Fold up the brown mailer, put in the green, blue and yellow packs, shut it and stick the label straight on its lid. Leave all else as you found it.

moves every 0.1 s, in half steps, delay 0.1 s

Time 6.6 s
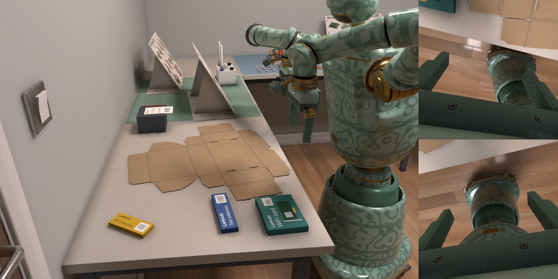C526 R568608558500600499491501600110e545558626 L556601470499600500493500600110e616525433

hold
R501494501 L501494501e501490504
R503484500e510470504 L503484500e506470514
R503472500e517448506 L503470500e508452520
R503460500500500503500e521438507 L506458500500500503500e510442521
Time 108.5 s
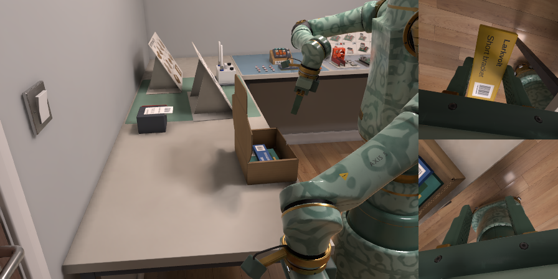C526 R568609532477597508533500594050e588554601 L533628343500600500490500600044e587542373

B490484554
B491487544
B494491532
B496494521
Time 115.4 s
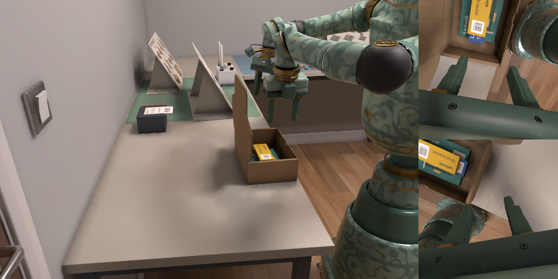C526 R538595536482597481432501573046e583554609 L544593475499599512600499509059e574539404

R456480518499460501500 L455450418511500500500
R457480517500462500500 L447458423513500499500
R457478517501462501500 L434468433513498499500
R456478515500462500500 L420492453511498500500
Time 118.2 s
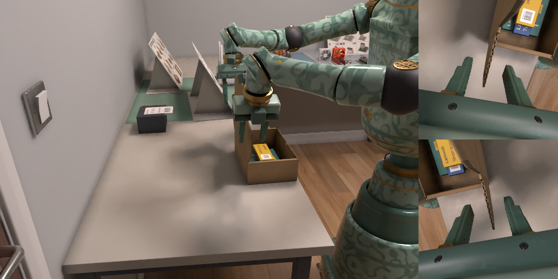C526 R515598529500596472401497490046e573557585 L521599457494596527599504510046e581547397

R501498499500500500463 L500498500500500500463
hold
hold
hold
R503500500499502501500 L501498501500496500500
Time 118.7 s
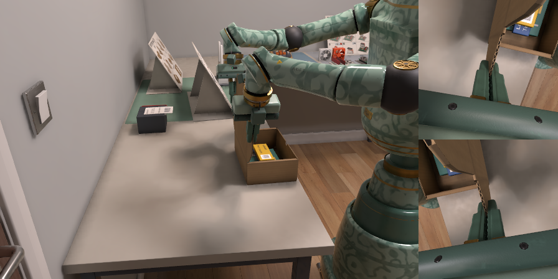C526 R515598529500596473401497490002e573557585 L521599457494596527599503509002e581547397

R507500499499516501500 L507498501500484500500
R511500497499530501500e510514518 L513500504501470501500
R514500497497538500500 L516500504501464501500
R516500496497538500500 L516500507501462499500e509488486
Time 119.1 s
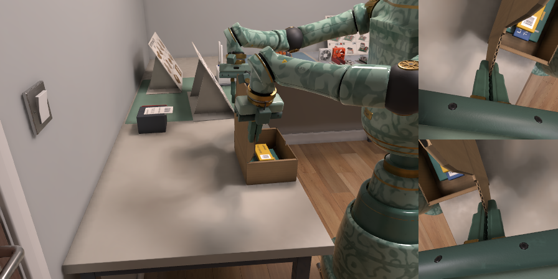C526 R516598529494596472400496508002e575559589 L523599457488596526596504527002e583547394

R516500496499538499500 L514500506501460499500
R514500494499538499500 L514500509501460499500
R516500493497540500500 L514500509501462499500
R516500493497540500500 L514500509501462499500
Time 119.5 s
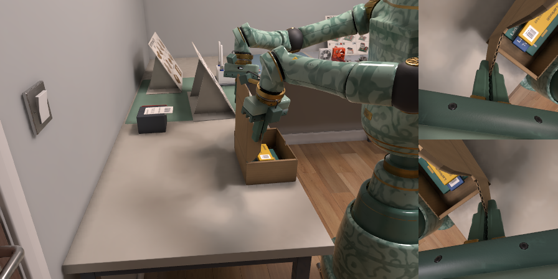C526 R519598528488596474405497532002e576559592 L525599458482596524586504550002e584545393

R514500492497538500500 L513498510501462499500
R514500492499538499500 L513498510501460499500
R513500490499538499500 L511500511501462499500
R511500489499538501500 L510500513501462499500
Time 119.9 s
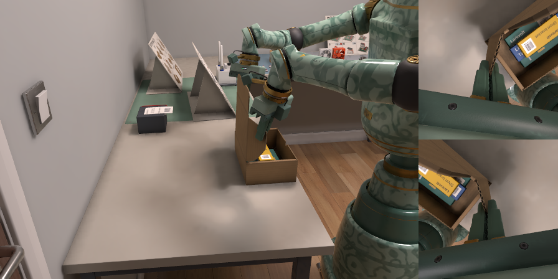C526 R522598527481595477418498558002e577559595 L527599460476595519569503573002e584544392

R511500489499538501500 L508498514501462499500
R511498489499538501500 L508498514501462499500
R510498487499538501500 L508500514501462499500
R509500486500538500500 L508500514501462499500
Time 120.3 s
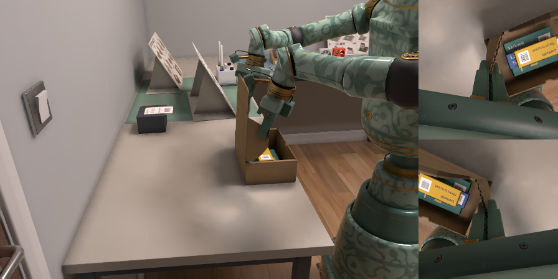C526 R524598525475595483438498578002e577559595 L529599462471595513546502589002e583543394

R509500486499538501500 L507500516501462499500
R506498486499538501500 L504498516501464499500
R506498486499536501500 L504498516501464499500
R506498486499536501500 L504498516501462499500
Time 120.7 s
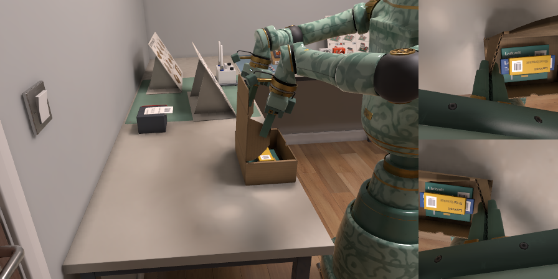C526 R525598522471595490466499594002e575556591 L530599465469595504516501599002e578541398

R504498484499538501500 L504500516500462500500
R504500484499536501500 L504500516500464500500
R510502487497534511500 L508504514500468508500
R517508489497528520500 L515508513500472520500
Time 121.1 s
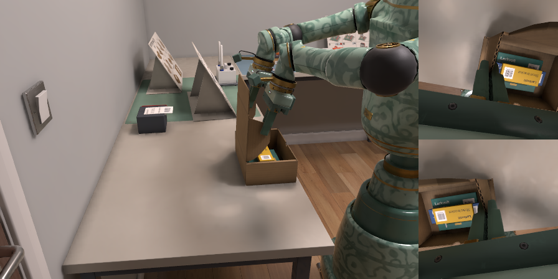C526 R526598520469595496489500599002e573555588 L530600468468595497491500600002e575540402

R523512492496518530500 L521514510498480527500
R524516496496510532500 L524516507497490531500
R527520499496504535500 L525520506497496534500
R528522500495500538500 L525522506496500535500
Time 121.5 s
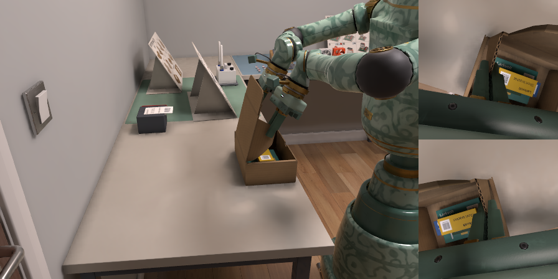C526 R531602519446584498502503600002e576560591 L535603470446584492478496598002e575544404

R525526500497500540500 L524524504494500537500
R523528500497498540500 L523526503494500537500
R521530499497498540500 L521528504494502537500
R520530500497498537500 L520530506494502537500e518578516
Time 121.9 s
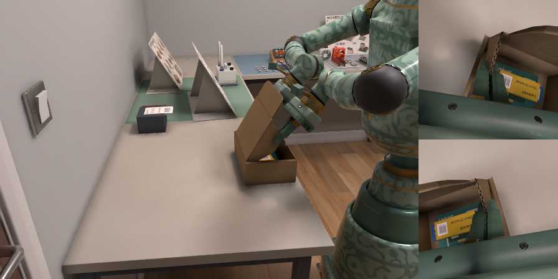C526 R535606519427568496501506600002e580567593 L539608470427568490480493598002e575551406

R518532499497498537500 L517530506494502537500e532594510
R516532499498498538500 L513530504494500537500e541594510
R516534499497498540500 L513530504494500537500e545586512
R514530497497498534500 L513530504494502534500e542572512
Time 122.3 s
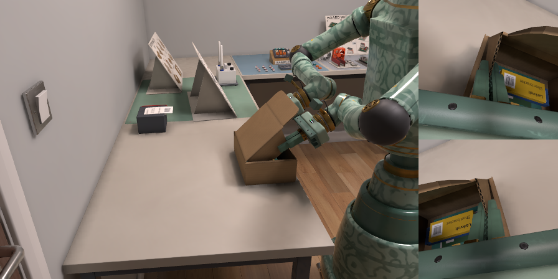C526 R538613520411545495499509600002e586576594 L542614471411545488482490598002e581568408

R511520497498498521500 L510520504496502521500e528544509
R507508496500498508500
hold
hold
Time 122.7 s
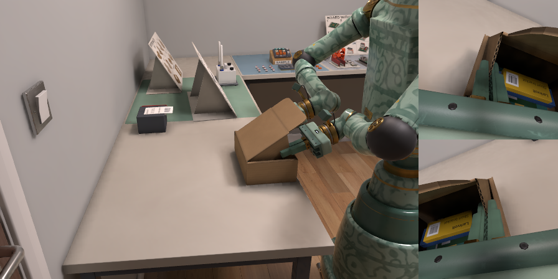C526 R539616520406533495498510599002e589580593 L544617471406533488483489598002e587578409

R503500494500498500520
hold
hold
R500500500
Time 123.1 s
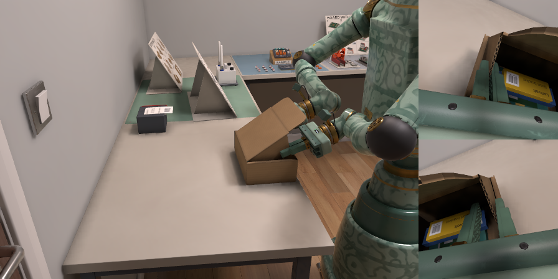C526 R540616519406533494498511599022e589580593 L544617471406533488484489598002e587578409

R507498501
R540486503
R571474506e530528513
R564476519e527518521
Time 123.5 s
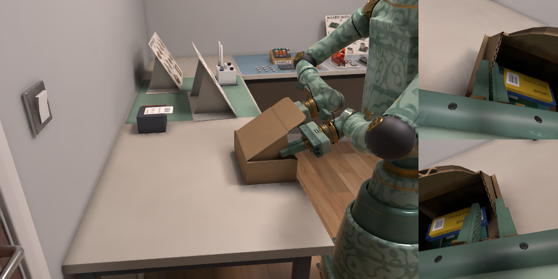C526 R545614520406533494497511599022e590582594 L543617471406533488484489598002e587578409

R532486536501500499500e517496534
R500496562503500494500e508466559
R480502582506498489500e502440576
R468502573507496479500e492426569
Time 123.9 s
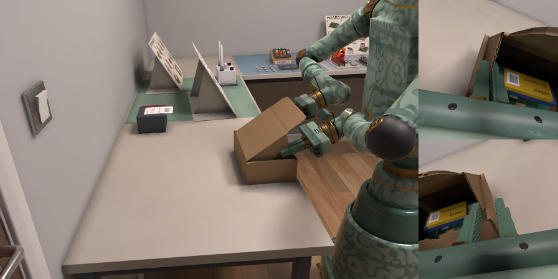C526 R549612532407537494497509600022e594577606 L544617471407533488484490598002e587578409

R469500551512494469500
R473498535512492463500
R479496527510492462500
R490494521509494463500e484440518
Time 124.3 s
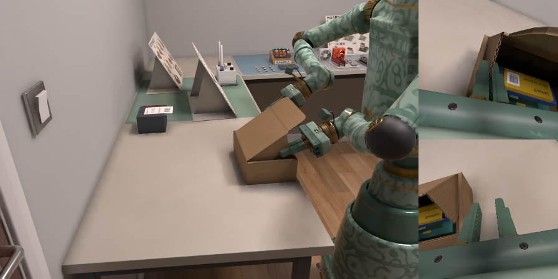C526 R544612540417556492493503600022e592566614 L543617471407533488484490598002e587578409

R500492514507496462500e483446508
R508490509506498460500e483452503
R516488504505500462500e483456500
R524488502505500462500
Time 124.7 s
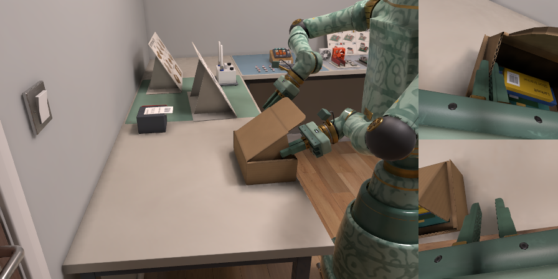C526 R545610543439579494490500600022e588552616 L544617471407533488484490598002e587578409

R525488500503500460500
R525486497505500459500
R528486495505502459500
R530488490503502460500
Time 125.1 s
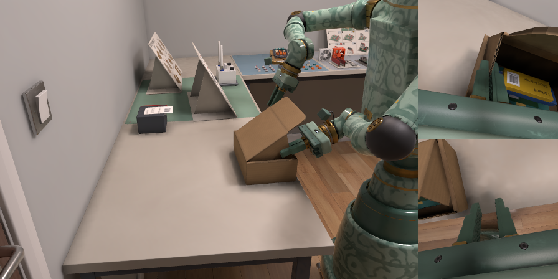C526 R549608542460592496490500599022e586546615 L544617471407533488484490598002e587578409

R531490480505500462500
R539494454505500462500
R544498425505500462500
R540506407503500469500
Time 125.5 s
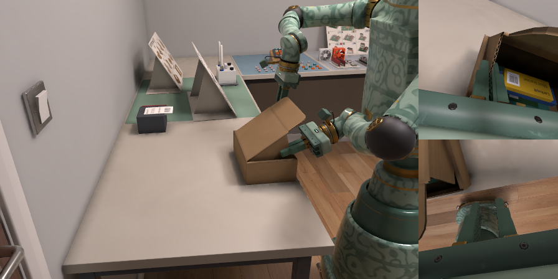C526 R557606535487599499490500600022e580541608 L544617471407533488484490598002e587578409

R532510398502500479500
R522514391
R515516395
R509512432
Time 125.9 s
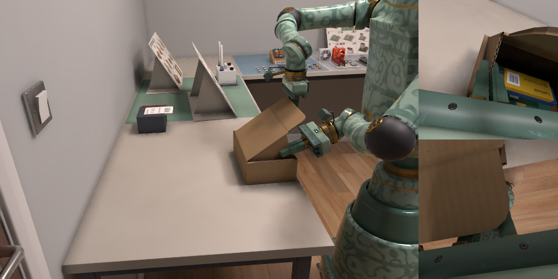C526 R563609514500600500490500599022e570540587 L543617471407533488484490598002e587578409

hold
hold
hold
hold
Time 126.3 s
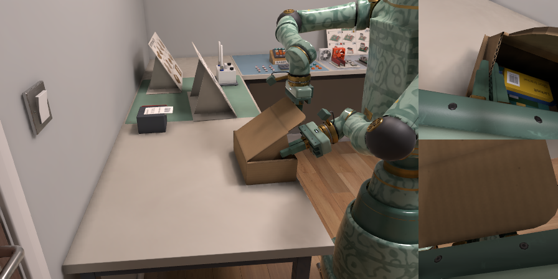C526 R563610508500600500490500600022e569541579 L543617471407533488484490598002e587578409

hold
L501498499500500503520
hold
hold
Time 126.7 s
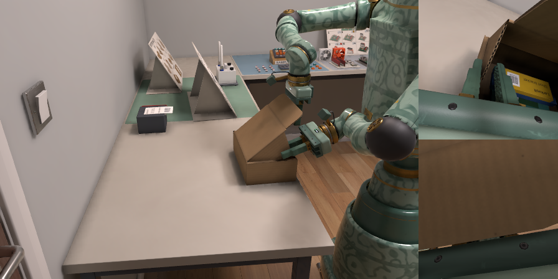C526 R563610508500600500490500599022e569541579 L544617471406533488484490598022e587578409

hold
L521492504
L561478510e552548493
L572474502e572556485
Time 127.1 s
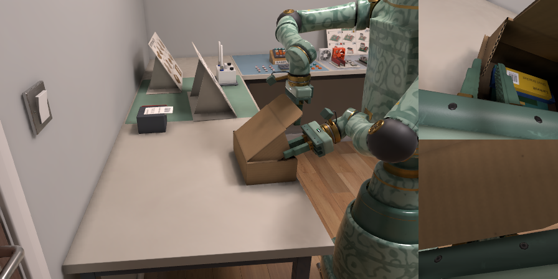C526 R563610508500600500490500599022e569541579 L549615472406533488484490598022e592583409

L552482482e561534474
L522492453499500499500e541498451
L499498425496502493500e530460425
L486500421492508486500
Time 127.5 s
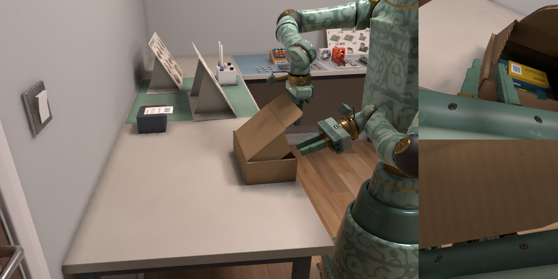C526 R563610508500600500490500599022e569541579 L555613463407535488484492598022e602583399

L476498439485512479500
L472498457480514472500
L469498466479514470500
L471496470480516472500
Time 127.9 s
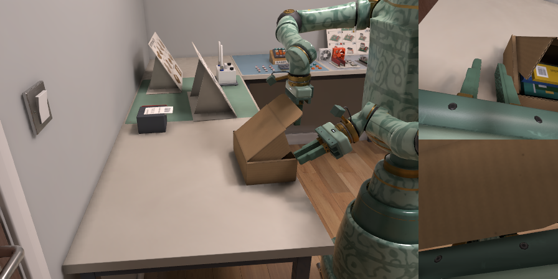C526 R563610508500600500490500599022e569541579 L550613452414550491494507600022e600568387

L470496476480518472500
L472494483482520473500
L472494491483522474500e485448490
L472494497482522476500
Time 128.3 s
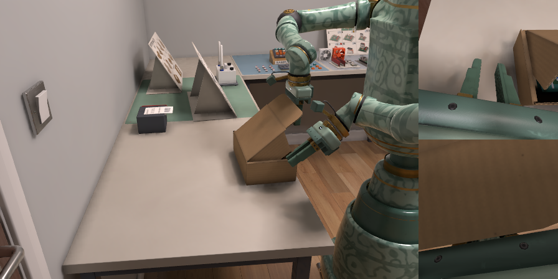C526 R563610508500600500490500600022e569541579 L544612449424565495511520597022e598556383

L472492503482524476500
L473492504482526476500
L473492504483526477500
L473492504483526477500
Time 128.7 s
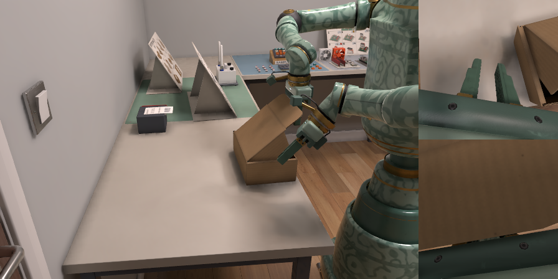C526 R563610508500600500490500599022e569541579 L538611449436577499532528590022e594549384

L473490504483526477500
L475490503483526477500
L475490503483526477500
L473492504482526479500
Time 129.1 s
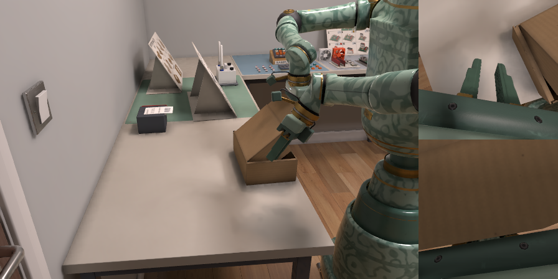C526 R563610508500600500490500599022e569541579 L533609450448585500551531580022e591545386

L473492507482526479500
L474494511483528480500
L472496520486530483500
L469498528486534486500
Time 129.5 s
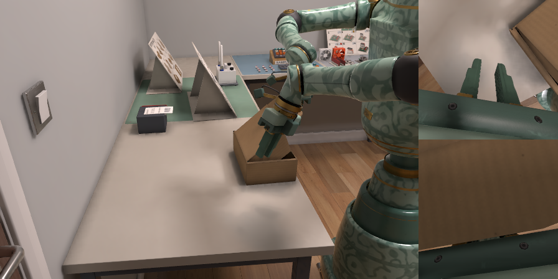C526 R563610508500600500490500599022e569541579 L526608452462593498572531562022e582540393

L469500537487536490500
L469502542487536493500
L469504542487536493500
L469502542489536491500
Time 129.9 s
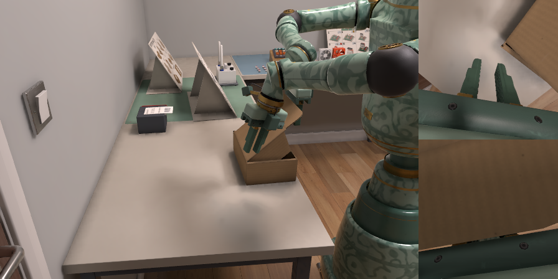C526 R563610508500600500490500599022e569541579 L520609460468595498586530541022e577540401

L469502542490534493500
L469508551490532493500
L471518565492528494500e468508573
L474530579494520497500
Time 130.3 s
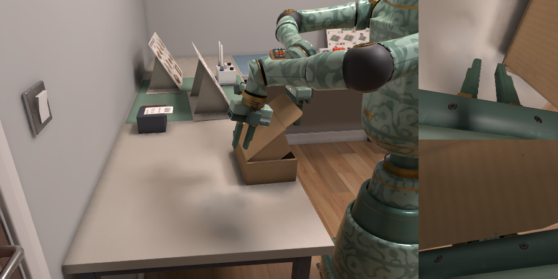C526 R563610508500600500490500599022e569541579 L513610470474596498595526516022e570541412

L480542590
L482558588
L477570576
L480562551
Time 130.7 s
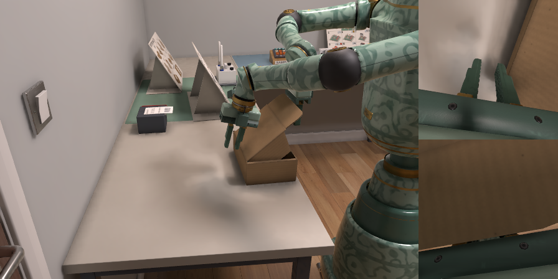C526 R563610508500600500490500599022e569541579 L507623489475597497596525509022e565550437

L491532523
hold
hold
R513530485 L508504503500500500478
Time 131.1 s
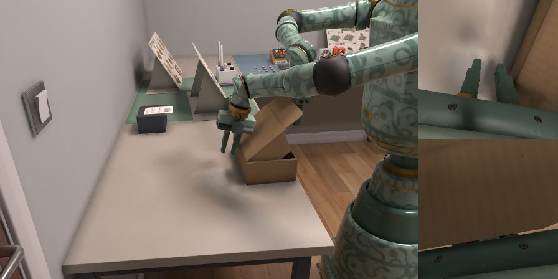C526 R563610508500600500490500599022e569541579 L506627492474597498596526510022e565553441

R523560472 L517508509
R517570475 L521510507
R502562487 L520506503
R480552497
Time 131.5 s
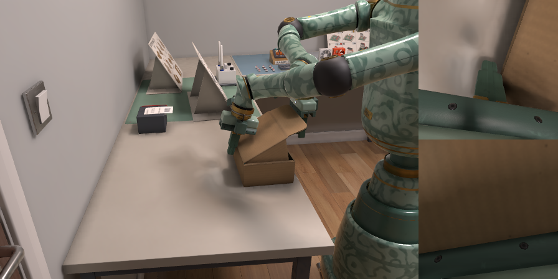C526 R567620504499600500490500600022e569548575 L508628493474596497596526510000e565553440

R465542498
R462536498 L510508504
R462534498
R475534500
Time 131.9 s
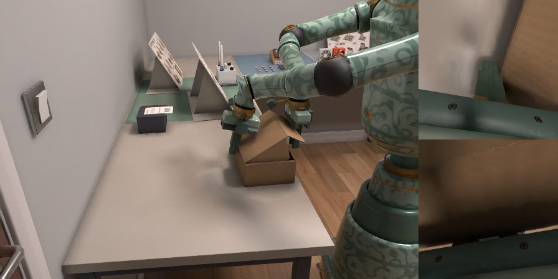C526 R561629503497600499490501600022e570554573 L510628493474597497596526509000e565553440

R483534500 L506510503
R496524501 L501522501
R506508503 L499536501
R514500503 L494546500
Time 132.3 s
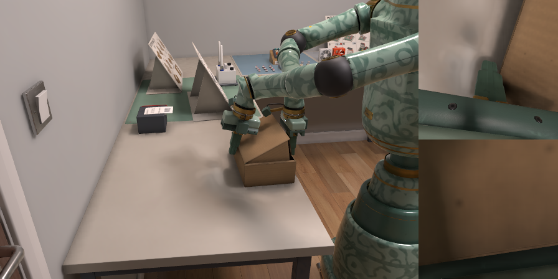C526 R559634503498600499490500600022e571558571 L510628494474597498596526509000e565553440

R517498503 L493556499
R516492504 L494560500
R517480506 L497534500
R520472503 L496526499
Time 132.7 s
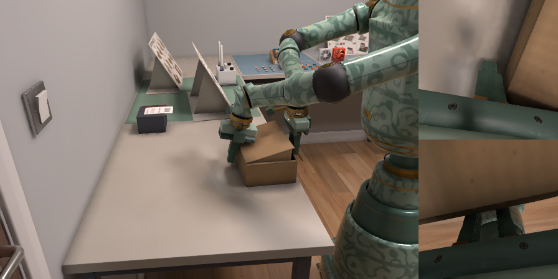C526 R564632504499600500490500600022e571557573 L508636494476597498597524510000e566558444

R516474504 L496530499
R506484503 L496530499
hold
hold
